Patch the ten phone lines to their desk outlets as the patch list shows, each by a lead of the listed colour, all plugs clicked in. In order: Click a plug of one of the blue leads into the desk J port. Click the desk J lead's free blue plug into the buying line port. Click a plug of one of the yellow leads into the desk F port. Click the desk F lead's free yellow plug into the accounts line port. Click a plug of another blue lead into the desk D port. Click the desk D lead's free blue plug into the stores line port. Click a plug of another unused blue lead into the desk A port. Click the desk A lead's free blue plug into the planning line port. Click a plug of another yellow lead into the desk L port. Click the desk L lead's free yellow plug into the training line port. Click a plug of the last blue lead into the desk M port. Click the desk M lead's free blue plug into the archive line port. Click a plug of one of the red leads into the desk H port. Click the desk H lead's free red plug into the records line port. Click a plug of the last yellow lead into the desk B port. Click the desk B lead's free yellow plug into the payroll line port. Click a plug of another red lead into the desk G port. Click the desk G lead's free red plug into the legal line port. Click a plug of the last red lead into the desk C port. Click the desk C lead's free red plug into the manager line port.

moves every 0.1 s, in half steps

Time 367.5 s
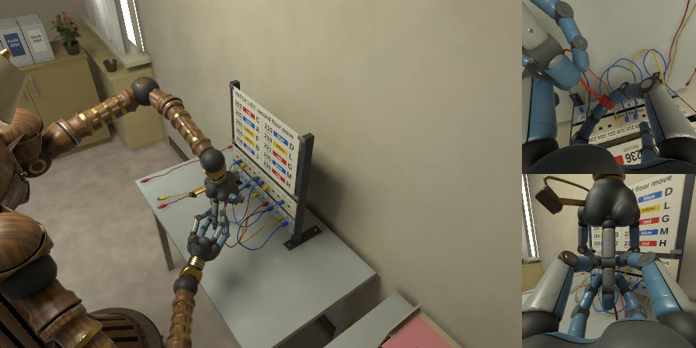C541 R462756481532469589574567497036t500473679i528500679m500528679r472500679e440749318 L468757500510595529406500534010t500514661i616500677m499485661r384500677e391666553

R513512547t500502500i498500500m500498500r502500500
R508508537t500504499i494500498m500494498r506500498 L496498496
R506500525t500508496i488500494m500488494r512500494
R504496518t500500501i500500501m500500501r500500501
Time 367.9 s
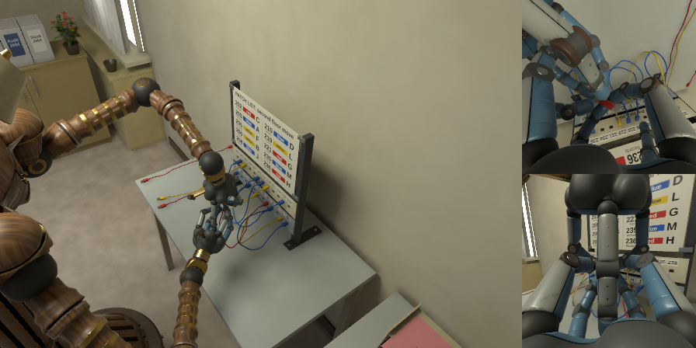C541 R465758489532469589574567496028t500476678i523500677m500523677r478500677e442753326 L467758498510595529406500534010t500514661i616500677m499485661r384500677e392666553

R501496510t500500502i501500503m500501503r499500503
Rt500499503r498500504
R497498500t500503501i498500501m500498501r503500501
Rt500505500i496500500m500496500r505500500 Lm500513491
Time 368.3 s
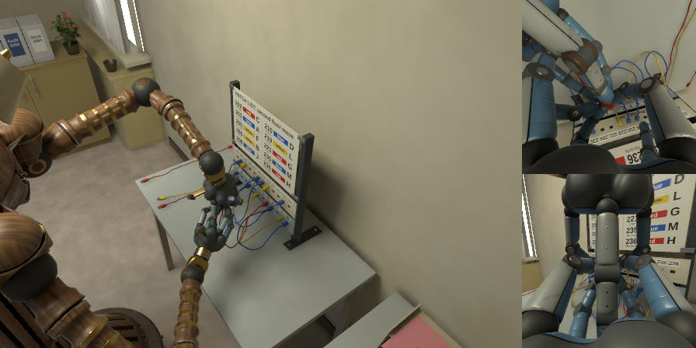C541 R465757491533469589574567496025t500478679i522500679m500522679r479500679e442754327 L467758498510595529406500534010t500514661i616500677m499485661r384500677e392666553

Rt500505500i495500500m500495500r506500500
Rt500505500i495500500m500495500r506500500
Rt500505500i495500500m500495500r501500499
Rt500506500i495500500m500495500
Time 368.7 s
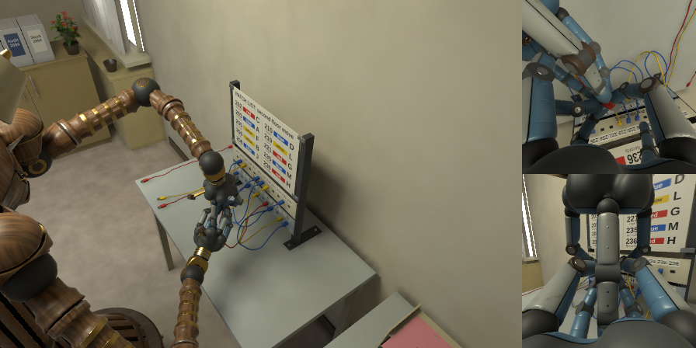C541 R465757491533469589574567496013t500484679i516500679m500516679r484500680e442754327 L468758498510595529406500534009t500514661i616500677m499485661r384500677e392666553

Rt500500499i500500499m500494500
Rt500505496i492500495m501492495r510500496
Rt500506496m501492494
hold
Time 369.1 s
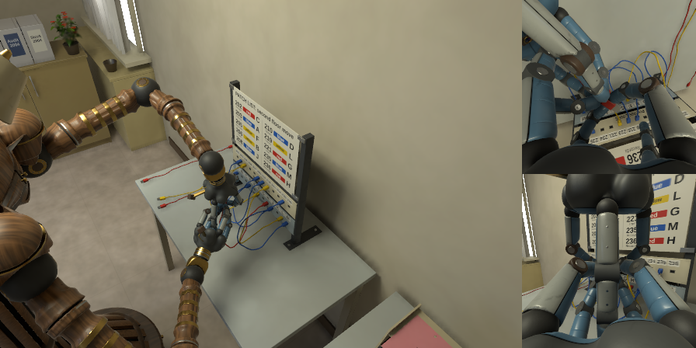C541 R465757491533469589574567496007t500487678i512500677m500513678r488500677e442753327 L468757498510595529406500534009t500514661i616500677m499485661r384500677e391666553

Ri494500497m500494496r507500497
Rt500505498i493500496m500493496r507499496
Rt500506497i491500495m500491495r508499495 L497500500487500504500
Ri490500495m500490495r509499495 L497500500475500508500e482526527
